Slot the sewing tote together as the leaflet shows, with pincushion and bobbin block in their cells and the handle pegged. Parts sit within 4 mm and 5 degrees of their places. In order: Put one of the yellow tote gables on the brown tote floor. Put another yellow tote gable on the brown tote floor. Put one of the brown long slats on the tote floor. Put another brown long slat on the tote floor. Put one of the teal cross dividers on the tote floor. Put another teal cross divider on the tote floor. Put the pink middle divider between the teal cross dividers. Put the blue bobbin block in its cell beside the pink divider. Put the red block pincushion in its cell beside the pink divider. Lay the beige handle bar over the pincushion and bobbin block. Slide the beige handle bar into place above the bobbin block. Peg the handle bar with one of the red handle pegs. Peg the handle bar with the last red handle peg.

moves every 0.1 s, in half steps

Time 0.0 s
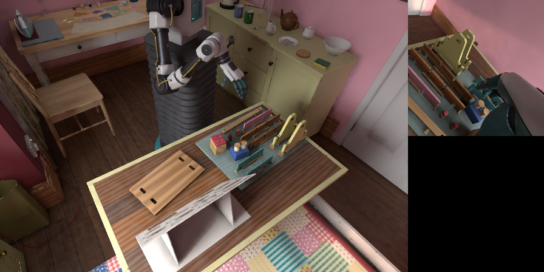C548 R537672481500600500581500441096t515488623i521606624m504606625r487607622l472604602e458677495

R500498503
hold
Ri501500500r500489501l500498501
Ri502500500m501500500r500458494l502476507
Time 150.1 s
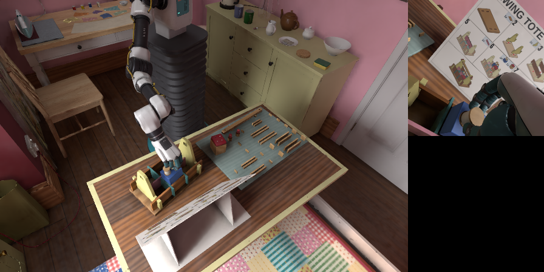C548 R473702396502600502573500432020t516528624i521564625m503563625r490540566l478539560e431654487

R501502507
R501502507496500504500
R503502506496500504500
R504502507496500504500
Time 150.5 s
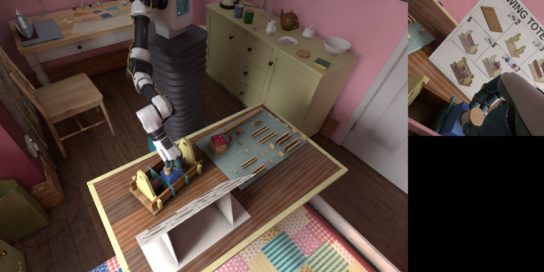C548 R474703397500600500573500432020t516528624i521564625m503563625r490540566l478539560e431655489

R503502506496500504500
R504502507
R501504507
R500506506499500501500
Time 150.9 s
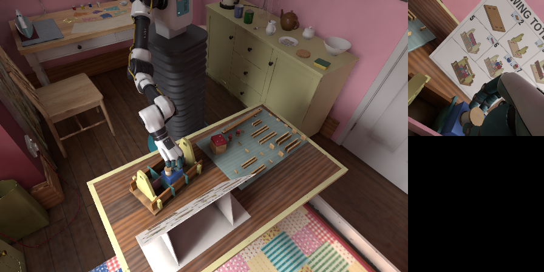C548 R474704397498600497573500432020t516528624i521564625m503563625r490540566l478539560e431657490

R498508504
R500508503
R500508503
R500508503
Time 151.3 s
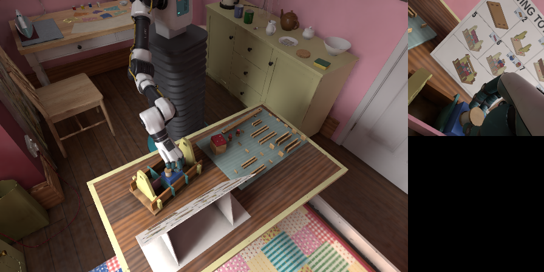C548 R474707397497600497573500432020t516528624i521564625m503563625r490540566l478539560e432657490

R500508503
R500508503
R501506504
R501506504
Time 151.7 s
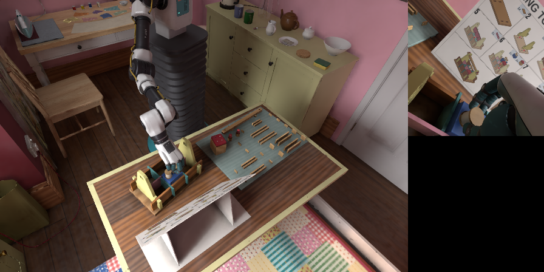C548 R474710397497600497573500432020t516528624i521564625m503563625r490540566l478539560e433657490

R500508506
R498508504
R500508503
R500506503
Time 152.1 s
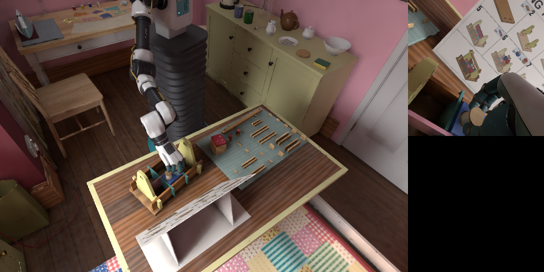C548 R474712397497600497573500432020t516528624i521564625m503563625r490540566l478539560e434657490

R500506503
R498506504
R500508503
R500508503
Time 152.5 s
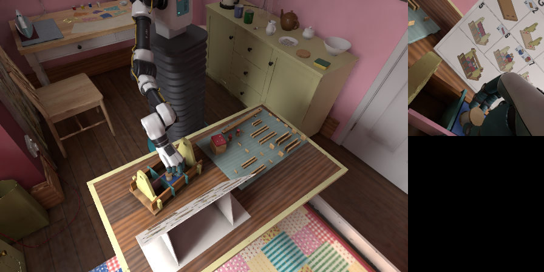C548 R474714397497600497573500432020t516528624i521564625m503563625r490540566l478539560e435658490

R501506504
R501506504
hold
hold
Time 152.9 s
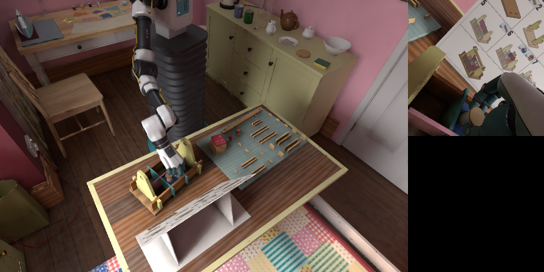C548 R475717397497600497573500432020t516528624i521564625m503563624r490540566l478539560e436657490

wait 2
Rt499502500i500499500m501500501
Rt500501500i500499500m501500500
R498494504t500499500i500501500m500501500
R498490504t500498500i500503500m499502500
R498466504t500496500i499505500m499504500
R506440503499498499500t500484500i500516500m500516500
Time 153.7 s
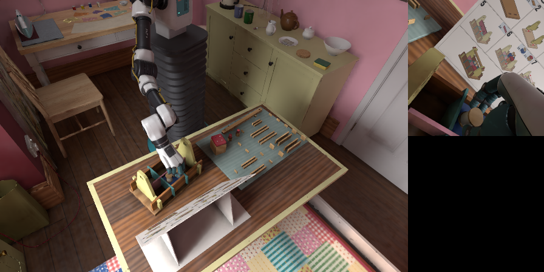C548 R474715397497600497573500432027t516525625i521568625m503566625r490540566l478539560e435658491

R534430507497488500500t500476500i502524500m502525500
R565440513494476500500m503520500
R590462517493466501500t499490499
R597484516493462501500i501503500
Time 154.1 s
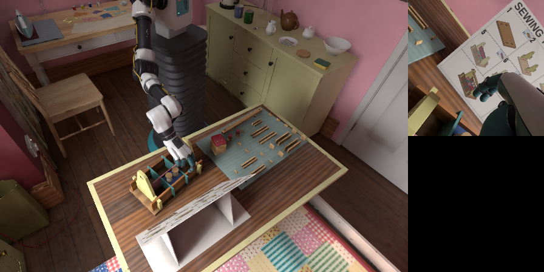C548 R485704399498600493582498443074t515502625i522591626m505591625r490540566l478539560e439656490

R601496517493462501500i501501500m501501500
R600500519493462501500
R596500523493462501500
R587500528493462501500
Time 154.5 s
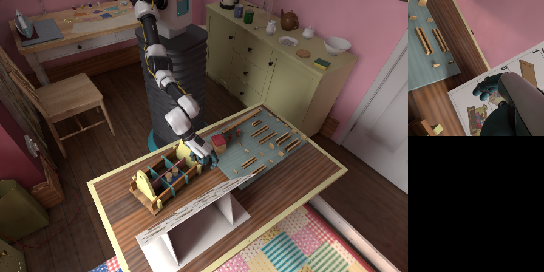C548 R505705401499599489594497467075t515502624i523592626m506591625r490540566l478539560e456649488

R572500539492462500500
R559500551490462501500
R542500568490462501500
R527500581493462501500
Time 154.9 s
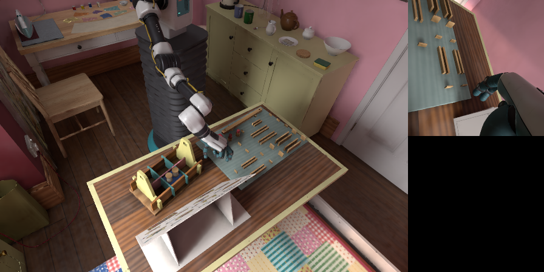C548 R518705410502598483600497493075t515502624i523592626m506591625r490540566l478539560e461649490

R511502594493464501500
R504502601493462501500
R498504606493462501500
R497502602494464500500
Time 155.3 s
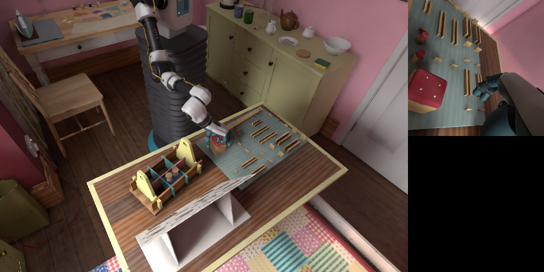C548 R520706428506597478598498518075t515502624i523592626m506591625r490540566l478539560e453664500

R497502596496466501500
R499500583496470501500
R499500566497476503500
R498502554499480501500
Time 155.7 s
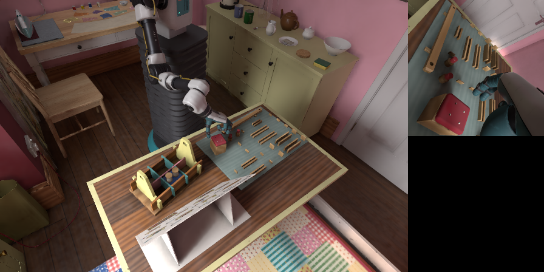C548 R520707445510597476592500538075t515502624i523592626m506591625r490540566l478539560e448672508

R499500531
R500498514
hold
hold
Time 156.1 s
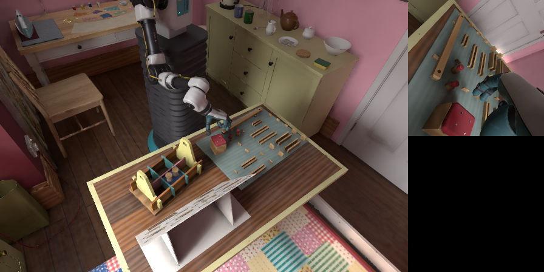C548 R520707449511597476590500543075t515502624i523592626m506591625r490540566l478539560e448673510

R500514500
R500532500
R500542500
R500538500
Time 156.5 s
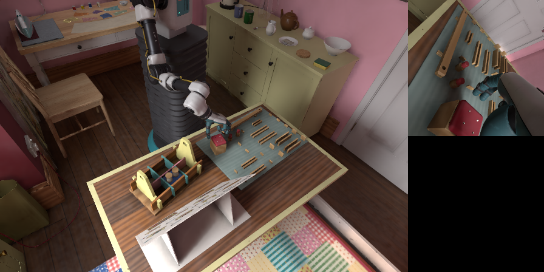C548 R520714448511597477590500543075t515502624i523592626m506591625r490540566l478539560e448673510

R500532500
R500524503
R500512503
hold
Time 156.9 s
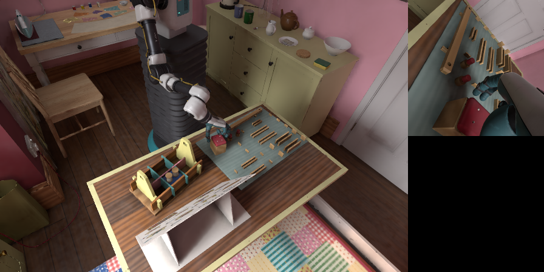C548 R520719448511597477590500543075t515502624i523592626m506591625r490540566l478539560e449674511

hold
hold
Rt502514500i498486500m498488500
hold
hold
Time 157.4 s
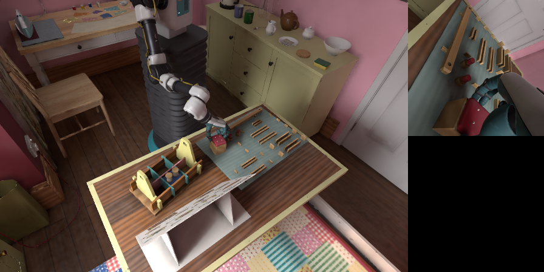C548 R520719448511597477590500543054t516512624i522581626m504581626r490540566l478539560e449674511

Rt501505500i499495500
Rt501507500i499493499m499497500
Ri498491498m499495499
Ri499490498m499494499
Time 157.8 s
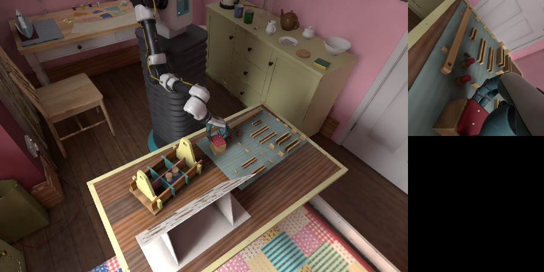C548 R520719448511597477590500543052t517511625i520578625m503579625r490540566l478539560e449674511

Ri499490498m500495499
Ri500490499m501496499
Ri501491499m502498499
hold
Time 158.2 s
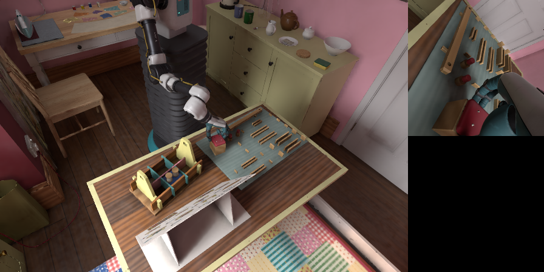C548 R520719448511597477590500543052t517510625i521577625m504577625r490540566l478539560e449674511

R500498503
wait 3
R500498503
hold
hold
R500480503
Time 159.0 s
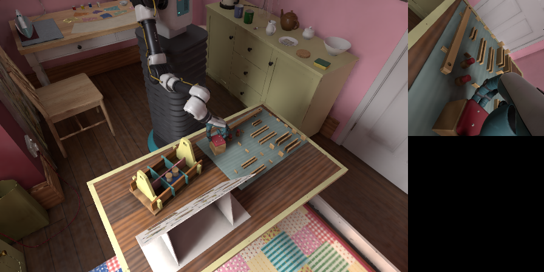C548 R520719448511597477590500543052t517510625i521576625m505578625r490540566l478539560e449674511

R500460503
R499446501
R500446503i499502501m499502501
R500464503i499503501m498504502
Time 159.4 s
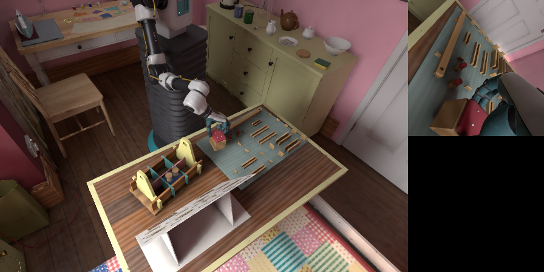C548 R520710448511597476590500543053t517512625i521579626m504580625r490540566l478539560e448673510

Rm497504502
Ri499498500m498501501
R501494501i500493499m499497499
Ri501489499m501494497
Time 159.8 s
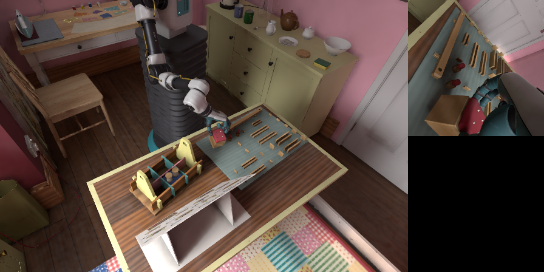C548 R520709448511597477590500543053t517514625i520581626m502581626r490540566l478539560e448673509

R497482497
R493460484499504499500
R486446461497514500500i499498500m502499501
R478446433493524501500i499497499m503500502
